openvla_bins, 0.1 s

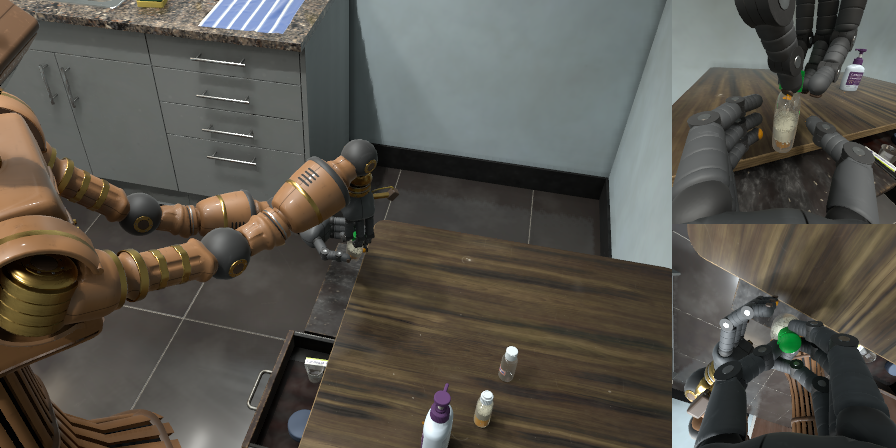R 40 25 1566, -4 70 72, 29 69 -66, 12, tips 0 -9 142, 23 14 146, 0 20 146, -23 -7 139. L 42 59 1607, 80 39 -45, -60 53 -60, 51, tips 0 35 145, 23 -33 146, 0 -33 146, -23 -33 147. Camera 1931, -1 -74 -67

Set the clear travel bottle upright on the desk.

128 128 128 128 128 128 0 128 128 128 128 128 128 128 128 128 128 128 128 123 125 132 128 128 128 103 128 128 128 128 128 128 128 128 128 128 128 128
